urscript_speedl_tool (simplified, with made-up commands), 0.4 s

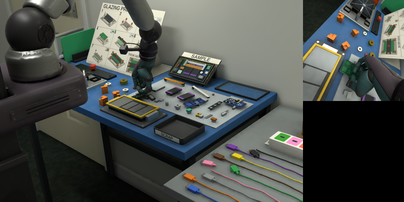R -70 601 1360, 18 93 -31, -54 36 76, 1, tips 18 35 106, 19 57 108, 7 44 67, -9 40 59, -21 39 54. Base. Camera 617, -3 42 91, 100 8 0

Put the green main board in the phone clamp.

speedl(in_tool([0.102, -0.047, -0.062, -0.37, -0.04, -0.19]), a=5)
rq_move(254)
set_thumb([0.000, 0.000, 0.000])
set_index([0.000, 0.000, 0.000])
set_middle([0.000, 0.000, -0.008])
set_ring([0.000, 0.001, -0.003])
set_little([-0.001, 0.003, -0.005])
set_base([0.000, 0.000, 0.000])
